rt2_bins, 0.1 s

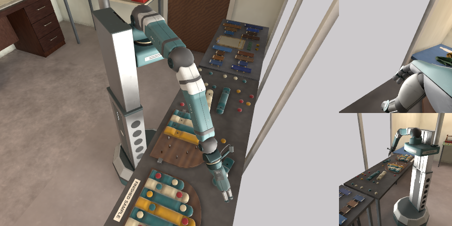R 60 -735 80, 33 -23 -92, -49 -87 4, 57, tips 15 10 124, 21 83 125, 4 83 125. Base. Camera -374 -910 997, 37 56 -74, 85 -53 2

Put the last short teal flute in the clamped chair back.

0 128 128 128 128 128 128 103 128 128 128 128 128 128 128 128 128 108 128 137
